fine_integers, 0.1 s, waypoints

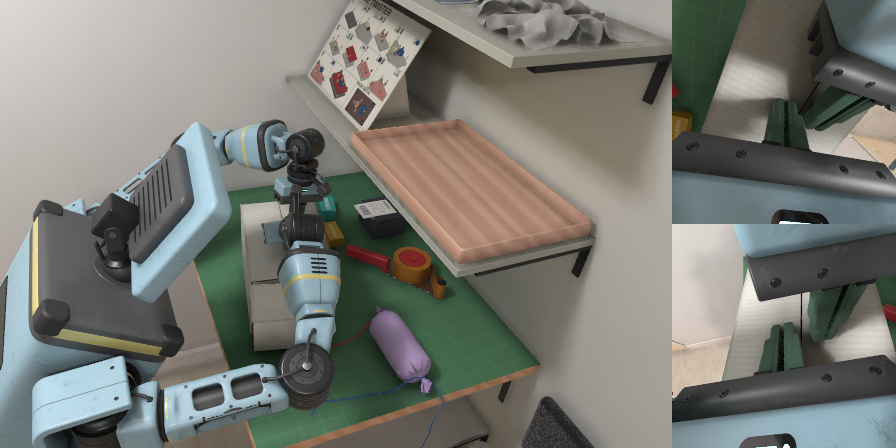R 507 152 1058, 1 83 -56, 100 -1 0, 4. L 550 152 1057, -13 -12 -98, -99 -8 14, 3. Base. Camera 149 -892 1861, 36 73 -58, 92 -39 7
50660,15185,105793,-16450,-16287,-8714,367,54976,15216,105672,21842,-19993,-272,262,0,0,0

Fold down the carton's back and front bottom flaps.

47936,15364,110774,-16606,-16436,-8581,684,57682,15103,110684,21256,-19379,1054,646,32,-4,-2
